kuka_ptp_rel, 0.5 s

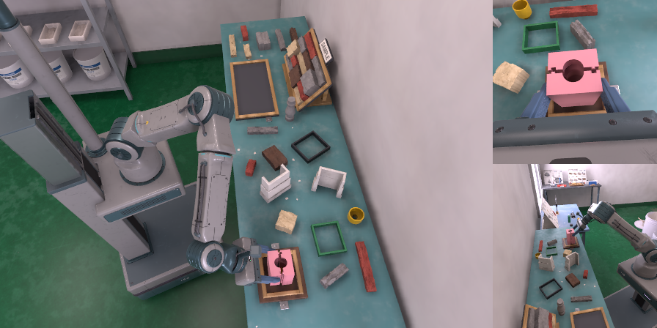R joints 32 52 -67 106 101 80 61, 322 -531 110, 69 -21 -69, -29 -96 0, 67. Torso joints 438. Base. Camera 192 -749 1019, 18 51 -84, 92 -39 -4

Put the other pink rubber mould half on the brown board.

PTP_REL {A1 -0.12, A2 0.42, A3 0.60, A4 -0.51, A5 0.53, A6 -0.62, A7 0.33}
GRIP(64.4)
